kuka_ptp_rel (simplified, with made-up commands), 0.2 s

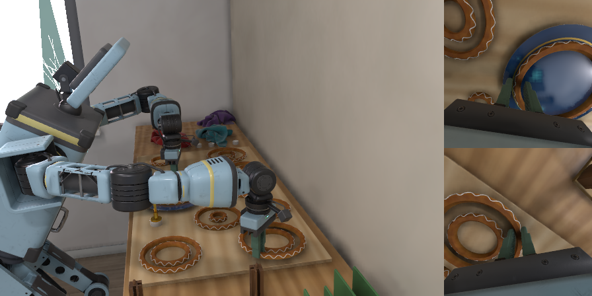R joints 126 43 -102 54 -83 87 51, 638 -441 37, -1 -1 -100, -66 -75 2, 14. L joints 131 29 -99 111 -83 83 72, 449 88 50, 0 0 -100, -17 -99 0, 24. Torso joints 359. Base. Camera 410 -1366 652, 14 94 -32, 99 -16 -4

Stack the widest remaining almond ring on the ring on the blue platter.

R: PTP_REL {A1 1.76, A2 2.06, A3 0.49, A4 7.93, A5 -0.07, A6 1.11, A7 2.83}
R: GRIP(10.0)
L: PTP_REL {A1 0.32, A2 3.93, A3 -0.01, A4 -0.93, A5 0.24, A6 0.87, A7 -0.85}
